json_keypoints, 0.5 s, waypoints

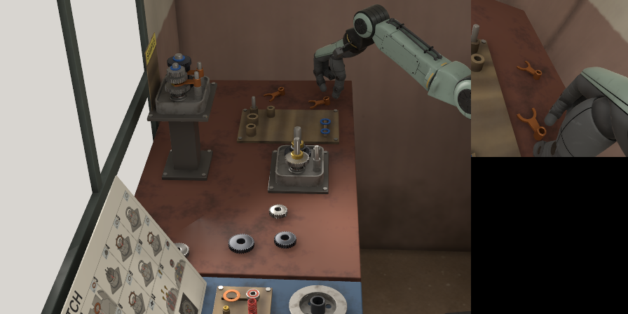R 564 -213 57, 0 1 -100, 88 -47 0, 15, tips 19 32 149, 21 80 150, 8 53 90, -14 49 80. Base. Camera -75 1550 1079, 39 -74 -55, -90 -44 -5
{"arm": {"points": [563.6, -213.6, 176.7, 548.9, -204.4, 56.7, 579.5, -220.9, 56.7], "thumb": [19.4, 32.4, 149.0], "index": [20.8, 79.7, 149.7], "middle": [7.9, 52.8, 89.7], "ring": [-13.6, 48.5, 79.8]}, "base": [0.0, 0.0, 0.000]}

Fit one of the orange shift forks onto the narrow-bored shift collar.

{"arm": {"points": [569.3, -232.1, 170.2, 554.8, -222.3, 50.3, 583.9, -241.3, 50.2], "thumb": [19.6, 32.3, 149.0], "index": [20.7, 80.0, 149.7], "middle": [7.8, 52.7, 89.8], "ring": [-13.5, 48.5, 79.9]}, "base": [0.2, 0.0, 0.000]}
